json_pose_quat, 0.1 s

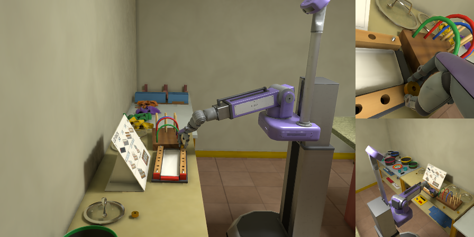R 637 71 901, 0 0 -100, 65 -76 0, 21, tips 14 28 122, 23 63 123, 6 65 122, -8 29 65, -17 31 57. Base. Camera 739 1984 1659, -3 -96 -29, -100 3 2
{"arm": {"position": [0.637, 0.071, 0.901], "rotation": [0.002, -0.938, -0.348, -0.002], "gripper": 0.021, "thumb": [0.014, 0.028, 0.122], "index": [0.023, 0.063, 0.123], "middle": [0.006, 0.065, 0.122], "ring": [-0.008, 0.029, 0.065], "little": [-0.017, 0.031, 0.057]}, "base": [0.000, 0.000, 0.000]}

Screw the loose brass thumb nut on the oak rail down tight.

{"arm": {"position": [0.636, 0.069, 0.901], "rotation": [0.001, -0.958, -0.286, -0.002], "gripper": 0.006, "thumb": [0.019, 0.064, 0.105], "index": [0.021, 0.042, 0.117], "middle": [0.006, 0.047, 0.115], "ring": [-0.008, 0.029, 0.063], "little": [-0.016, 0.031, 0.057]}}
